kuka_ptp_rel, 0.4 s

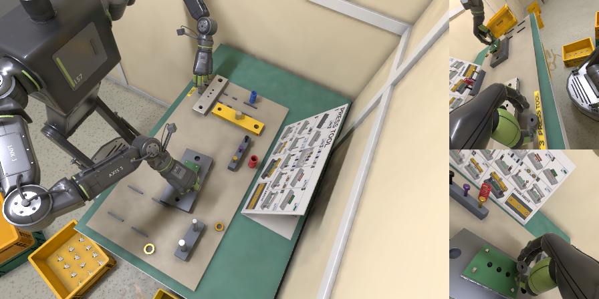R joints 80 39 -97 110 41 -70 79, 508 -116 88, 1 0 -100, 100 4 1, 17, tips 14 30 124, 23 63 125, 6 62 125, -10 42 56, -22 42 51. L joints 58 93 -88 118 114 -40 -66, 302 328 45, 0 0 -100, -34 94 0, 36, tips 15 -21 125, 24 -72 126, 6 -72 125, -10 -40 66, -21 -39 60. Torso joints 473. Base. Camera 719 -380 972, -16 44 -88, 89 46 7

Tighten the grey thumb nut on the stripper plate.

R: PTP_REL {A1 -1.68, A2 -7.75, A3 2.55, A4 -3.54, A5 0.32, A6 -19.17, A7 21.43}
R: GRIP(2.6)
L: PTP_REL {A1 0.06, A2 0.11, A3 0.07, A4 0.11, A5 0.02, A6 -0.09, A7 0.04}
L: GRIP(36.1)
SET_torso({t1 -0.8})
